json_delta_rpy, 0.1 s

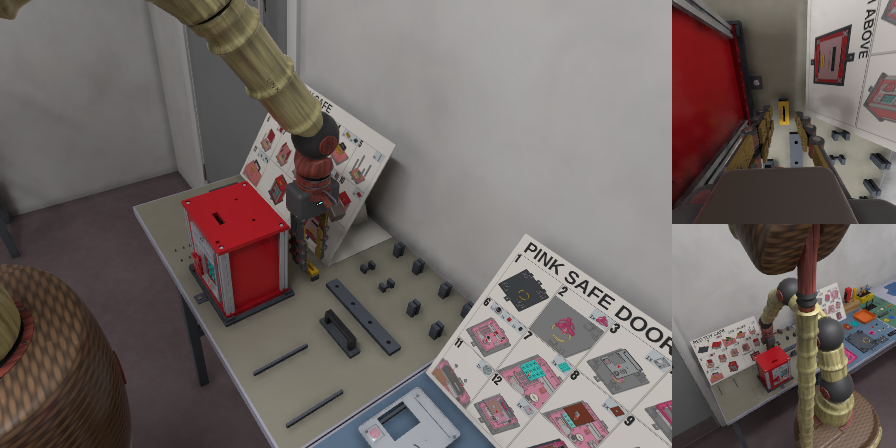R 601 8 858, 0 0 -100, 100 0 0, 36. Base. Camera 207 -564 1514, 48 60 -63, 81 -58 7

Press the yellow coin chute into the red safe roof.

{}
